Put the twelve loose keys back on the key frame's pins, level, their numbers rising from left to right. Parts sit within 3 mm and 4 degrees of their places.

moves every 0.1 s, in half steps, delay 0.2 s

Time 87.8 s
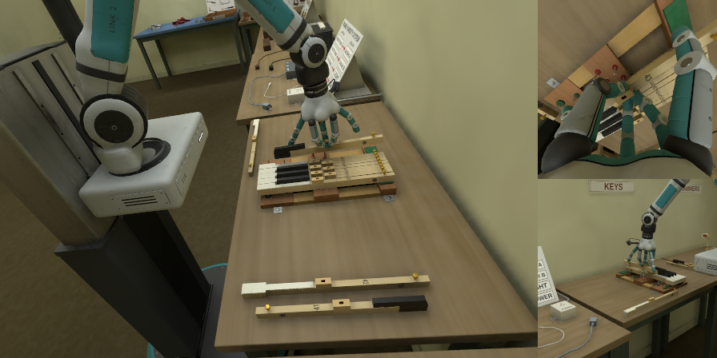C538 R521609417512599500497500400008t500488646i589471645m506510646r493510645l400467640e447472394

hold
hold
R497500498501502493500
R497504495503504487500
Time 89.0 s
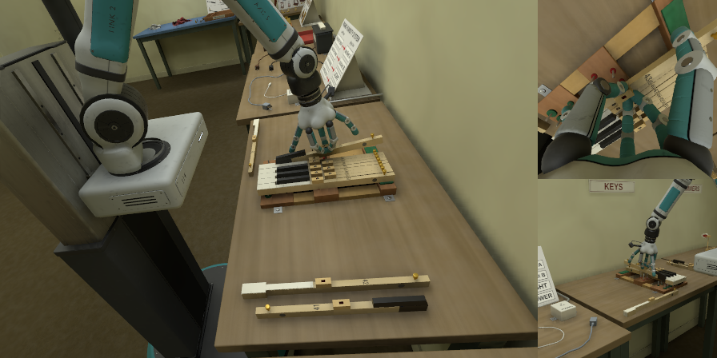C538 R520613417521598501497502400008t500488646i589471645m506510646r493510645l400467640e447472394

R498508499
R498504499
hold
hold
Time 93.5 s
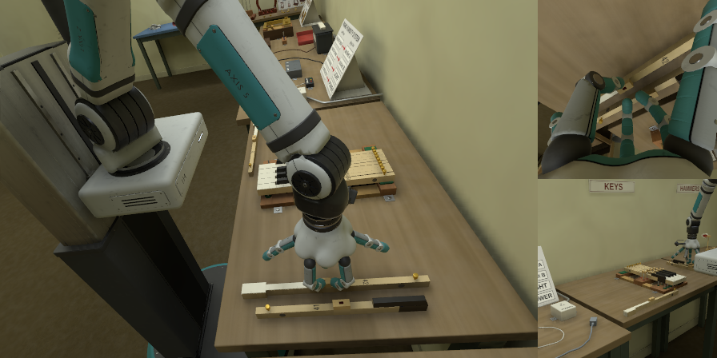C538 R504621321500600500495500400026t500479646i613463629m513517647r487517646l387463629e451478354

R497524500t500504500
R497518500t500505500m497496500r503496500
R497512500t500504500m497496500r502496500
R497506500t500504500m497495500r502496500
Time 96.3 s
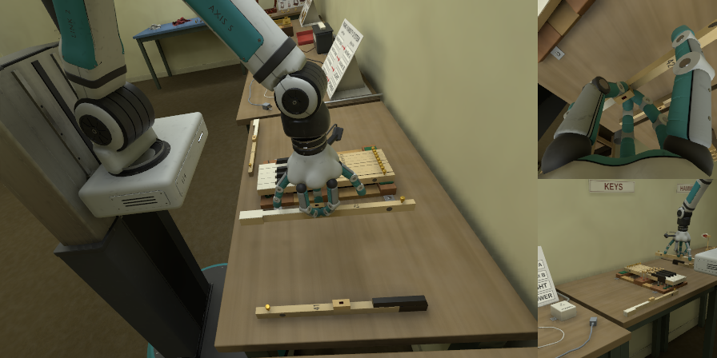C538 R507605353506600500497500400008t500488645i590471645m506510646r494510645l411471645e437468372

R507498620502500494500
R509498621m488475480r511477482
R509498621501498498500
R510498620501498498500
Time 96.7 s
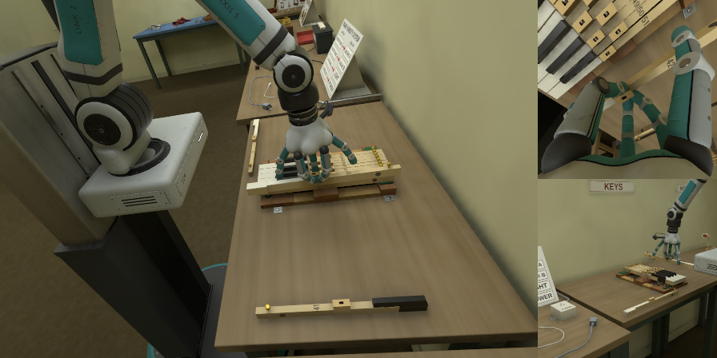C538 R509604379511599499496500400008t500488645i590471645m506510646r494510645l411471645e434466380

R509498617
R508500613
R509500599m489474480r510476482
R506500579
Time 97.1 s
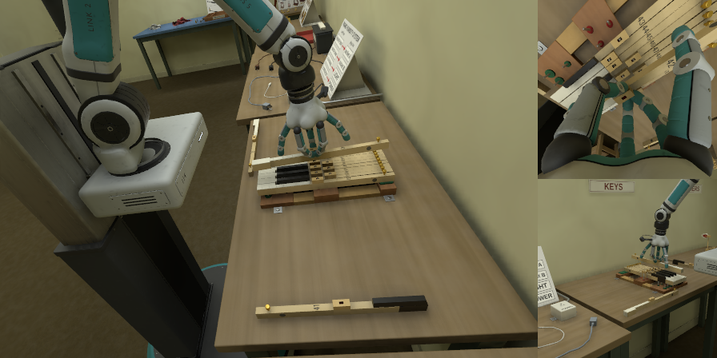C538 R511604405511599499497499400008t500488645i590471645m506510646r494510645l411471645e436467387

R503504551
R500510528
R500516510
R499518502
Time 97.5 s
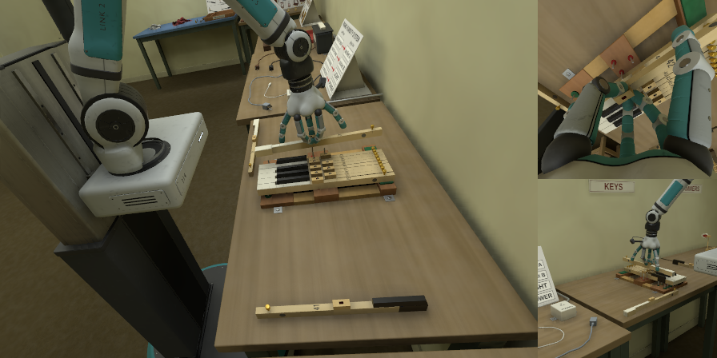C538 R512605420511599499497500400008t500488645i590471645m506510646r494510645l411471645e440469393

R500514497
R500506497
R498500499
hold
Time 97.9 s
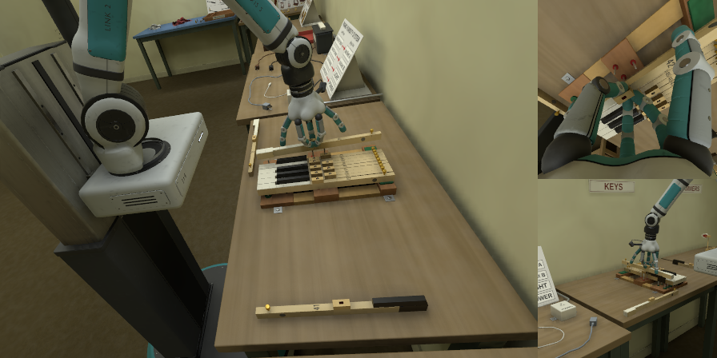C538 R512609421511599500497500400008t500488645i590471645m506510646r494510645l411471645e443470395

hold
Rm490474480r509476482
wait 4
R498498496
hold
hold
hold
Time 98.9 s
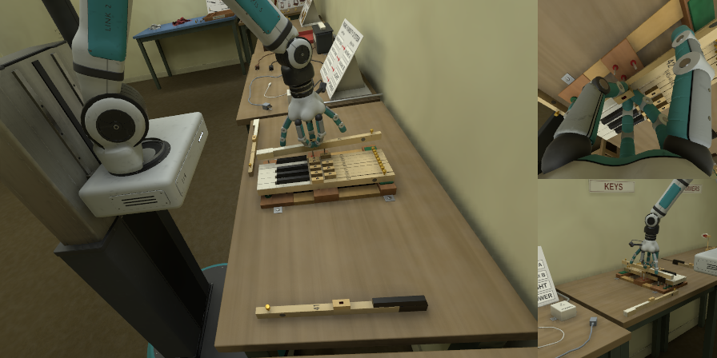C538 R512609421511599500497500400008t500488645i590471645m506510646r494510645l411471645e443470395

R497500495498502493500m491474481r508476483
R497502495497504488500
R494504498499502489500
R496504499501500493500
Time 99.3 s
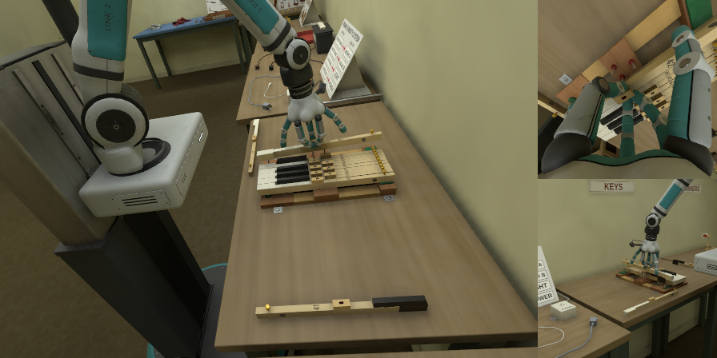C538 R512610420514599499496499400008t500488645i590471645m506510646r493510645l411471645e443470395

R496508499499498494500
R498510499
R498516499500498497500
R497518498
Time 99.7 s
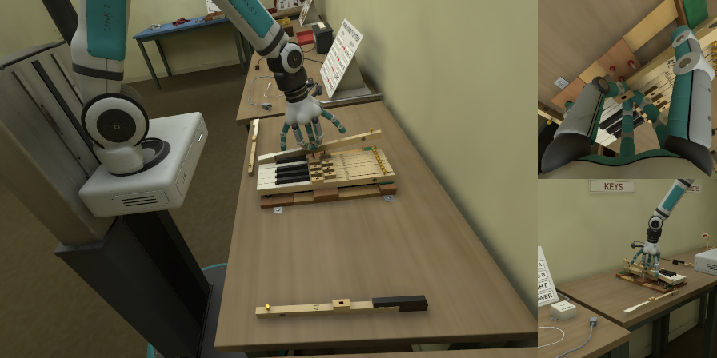C538 R512611420519598498496499400008t500488645i590471645m506510646r493510645l411471645e442470396

R497516498
R497512498
R498508499m492473480
R498504499
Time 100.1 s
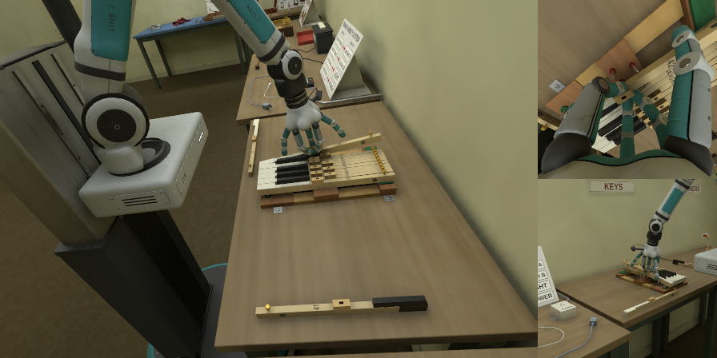C538 R512615420520598498497499400008t500488645i590471645m506510646r493510645l411471645e444471397

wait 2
R497498498t500523484m490482486r508484488
Rt500508495m498492496r502493496
R497496498t500499500m501500500r499500500
R497494498m501500500
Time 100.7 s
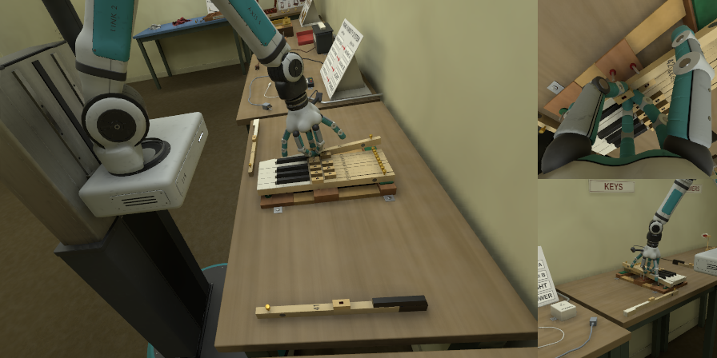C538 R512616420520598498497499400008t500488645i590471645m507510646r494510645l411471645e445472397

Rm501500500r499500500
R498492499t500500499m500500499r499500499
R498482499t500498499i502500499m502502499r498502499l498499499
R498474496500498500500t500495499i509497495m504506499r496505500l491497495
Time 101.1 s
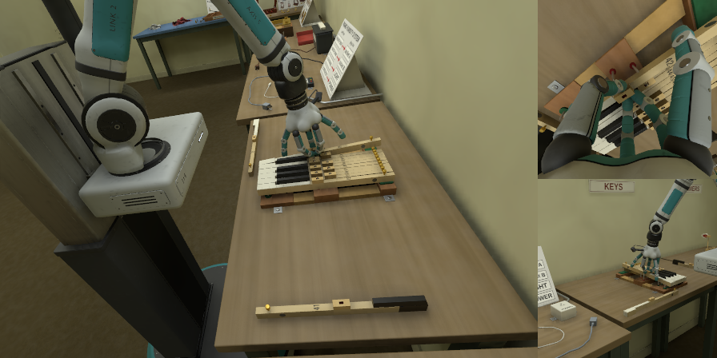C538 R512616420520598498497499400013t500485646i590471645m508512647r493511646l411471645e445472397

R498472486502490501500t500494500i515495491r495505501l487496493
R498474473500480503500t500496501i515495490m503504501r497504502l487496492
R498484455500468503500t500499501i512496491l489496492
R496494443500456503500t500500501i509497493l490496492
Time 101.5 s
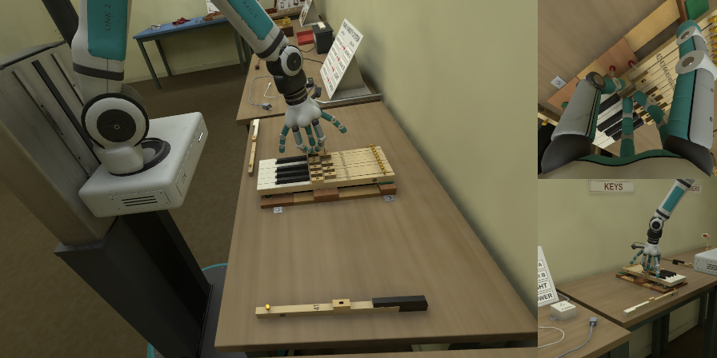C538 R512612419520598499500499400022t500480645i597468641m511516645r489515645l403469641e442470395

R497498436500450503500i506498495
R497498436500448503500i504499497l495498496
R495498435498448503500l497499497
R496498433498448503500i503499497
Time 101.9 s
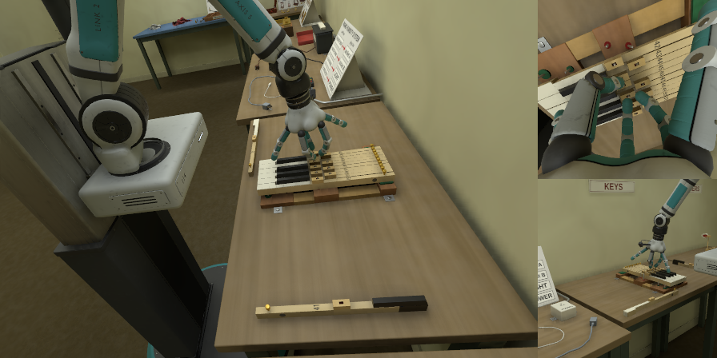C538 R511610409517598505530500404027t500479646i612464630m512517646r488517647l391464632e440468389

R497500429499444502500i502499498
R497500423499438502500
R496498418496434502500l499500500
R495498412496428502500
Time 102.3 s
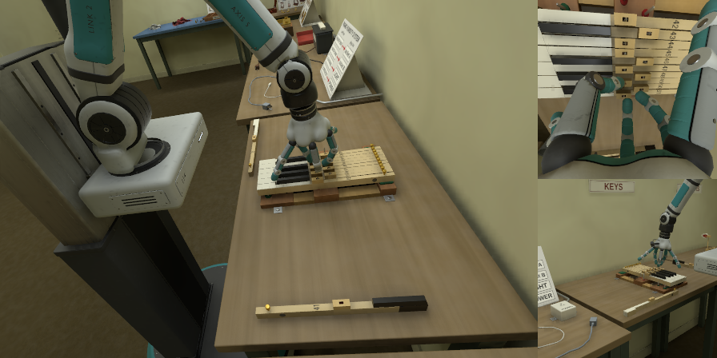C538 R511610395512599510564500423027t500479647i612464630m512517646r488517647l388463629e440468383

R495500407494424501500
R495500399494418501500
R496500395493414502500
R496500392493414499500
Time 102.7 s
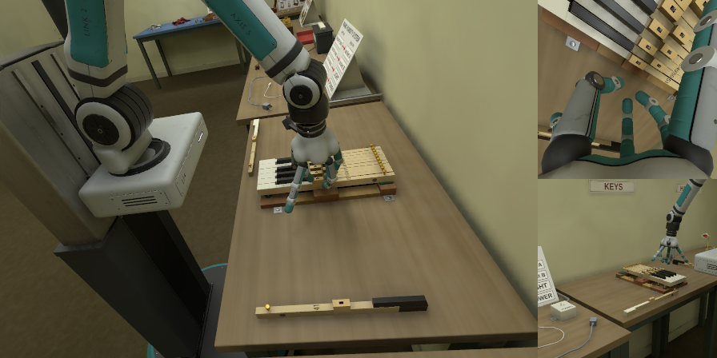C538 R510610376505599512594499466027t500479647i613463629m512517646r488517647l387463629e443469377

R495498394493412499500
R493498393493412499500
R495500394492412497500
R495500394494412495500
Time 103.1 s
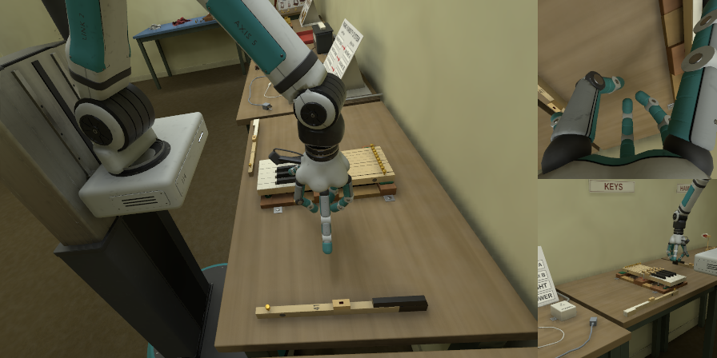C538 R509610354498600509596499529027t500479647i613463629m512517646r488517647l387463629e446472369

R495498394494412495500
R495500397495414496500
R496504402495418496500
R493518418497432495500
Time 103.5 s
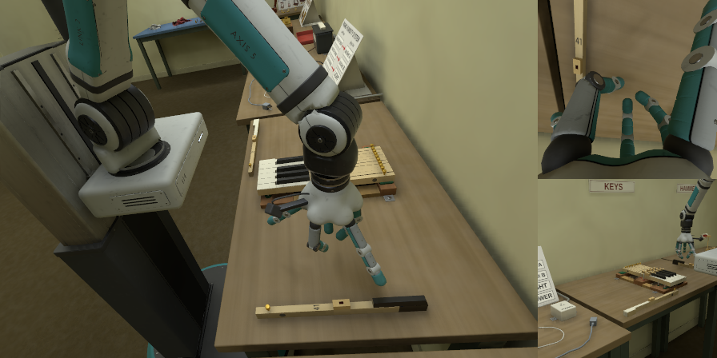C538 R508610331497600504559498581027t500479647i613463629m512517646r488517647l387463629e448474360

R494532437497448495500
R497536462498466496500
R499534482497482498500
R498524493
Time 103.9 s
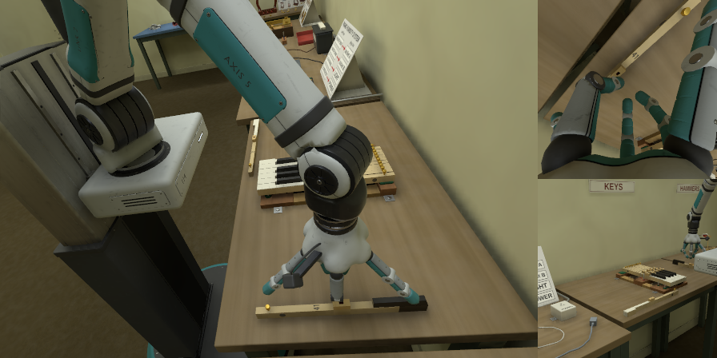C538 R507614313499600502512499599027t500479647i613463629m512517646r488517647l387463629e450478352

R498512499
R499504502
hold
hold
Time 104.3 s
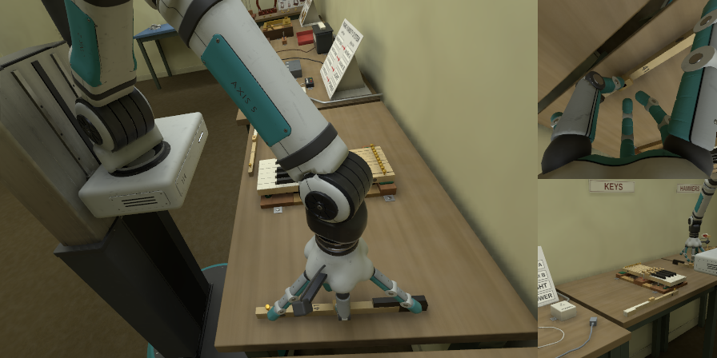C538 R507620310499600500504500600027t500479647i613463629m512517646r488517647l387463629e453481349

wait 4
R498498503
hold
hold
hold
